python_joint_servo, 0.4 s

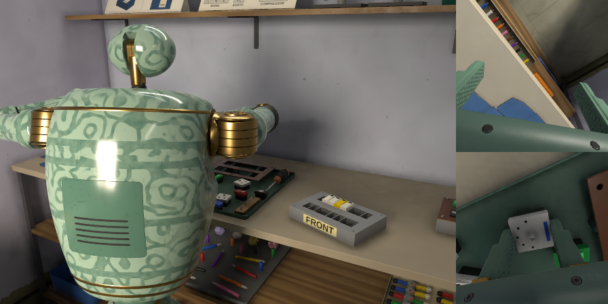R joints 99 13 -98 78 116 -96 -144, 557 -34 38, 0 0 -100, 87 -50 0, 43. L joints 83 74 -65 120 128 -119 108, 438 351 125, -1 0 -100, -37 93 0, 110. Torso joints 213. Base. Camera -815 -396 595, 93 18 -31, 18 -98 -2
right.servo_j([1.722, 0.219, -1.706, 1.365, 2.021, -1.683, -2.519])
right.gripper.move(0.043)
left.servo_j([1.453, 1.289, -1.143, 2.102, 2.239, -2.085, 1.878])
left.gripper.move(0.110)
torso.move(0.213)
base.move(0.000, 0.000, 0.000)

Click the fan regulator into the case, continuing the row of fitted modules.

right.servo_j([1.740, 0.224, -1.701, 1.376, 2.042, -1.699, -2.509])
right.gripper.move(0.034)
left.servo_j([1.453, 1.290, -1.143, 2.103, 2.239, -2.085, 1.878])
